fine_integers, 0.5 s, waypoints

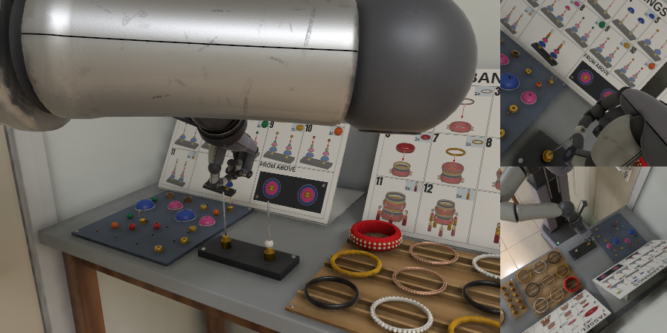R 452 -138 915, 3 26 -97, 99 -13 0, 3, tips 15 27 90, 15 49 92, 6 37 57, -8 35 51. Base. Camera -114 -461 1143, 86 42 -29, 43 -90 -3
45245,-13817,91467,-22181,-19500,-2855,295,1472,2722,8987,1523,4862,9173,569,3692,5661,-846,3476,5055,0,0,0

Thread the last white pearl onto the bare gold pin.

45289,-13785,87215,-22154,-19529,-2869,24,1474,2913,8921,1521,4651,9081,565,3692,5711,-844,3429,5068,10,-18,0
